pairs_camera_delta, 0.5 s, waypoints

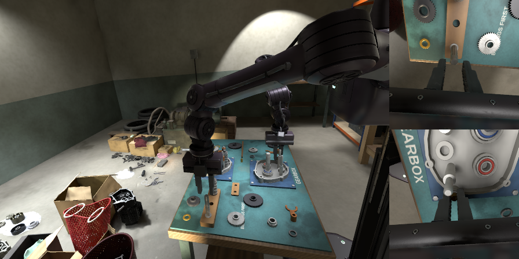R 378 126 875, 10 93 35, -96 0 26, 9. L 34 186 594, 10 93 36, 96 0 -27, 26. Base. Camera 508, -10 -93 -35

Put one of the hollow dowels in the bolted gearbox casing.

R: position x=-1 y=-2 z=-1 rotation rx=+0.2 ry=+0.1 rz=+0.0 grip=-9 | L: position x=+2 y=+24 z=+9 | base forward=+0 left=+0 turn_left=+0.0
